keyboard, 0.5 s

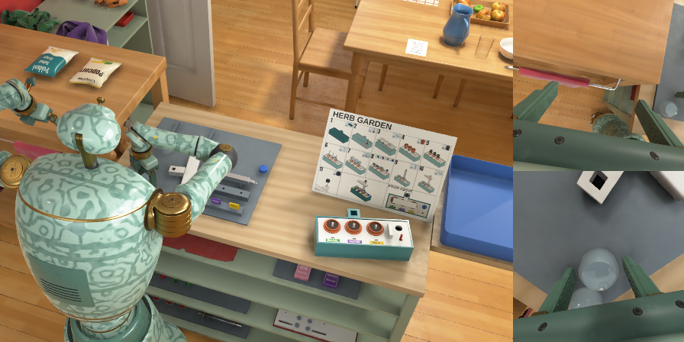R -364 1361 1288, 0 100 0, 67 0 -74, 66. L -683 1164 1350, 14 90 41, 95 -1 -31, 110. Base. Camera 1391, 1 72 70, 100 -2 0

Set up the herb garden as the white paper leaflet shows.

R> f4 x40
